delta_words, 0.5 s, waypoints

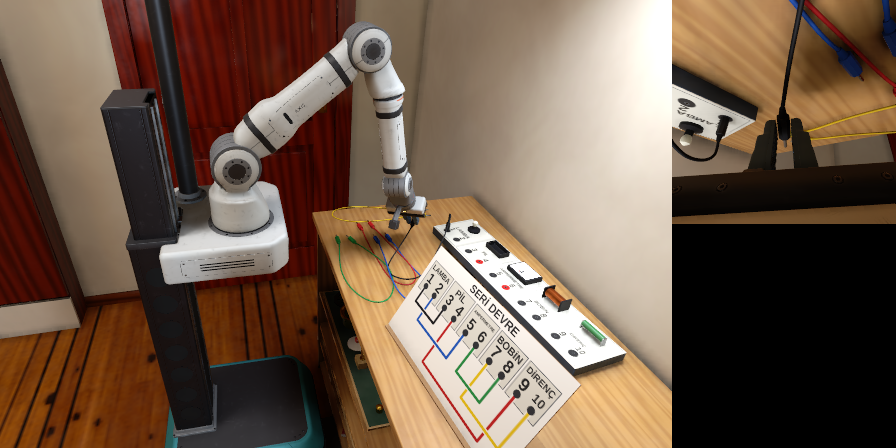R 252 739 1228, 34 80 49, -90 14 41, 14. Base. Camera 817, 1 53 85, 100 -2 0

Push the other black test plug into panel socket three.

R right 22 up 78 near 11 tipnear 18 ccw 22 tipright 12 close 14 B500500500
